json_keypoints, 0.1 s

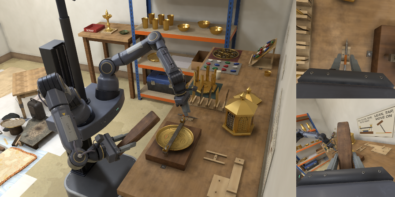R 523 -364 227, 51 85 -12, 83 -52 -21, 43. L 603 141 46, 31 0 -95, -1 -100 0, 29. Base. Camera 993 -1070 971, -39 74 -54, 90 43 -6
{"right": {"points": [461.6, -465.8, 241.5, 496.8, -347.2, 233.3, 548.4, -379.9, 219.9]}, "left": {"points": [566.6, 141.3, 160.1, 603.2, 116.8, 45.8, 603.4, 165.5, 45.8]}, "base": [0.0, 0.0, 0.000]}

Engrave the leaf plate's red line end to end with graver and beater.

{"right": {"points": [461.6, -465.7, 241.6, 499.3, -348.6, 233.2, 545.9, -378.1, 221.2]}, "left": {"points": [571.7, 141.0, 143.8, 608.4, 116.5, 29.6, 608.7, 165.2, 29.6]}}
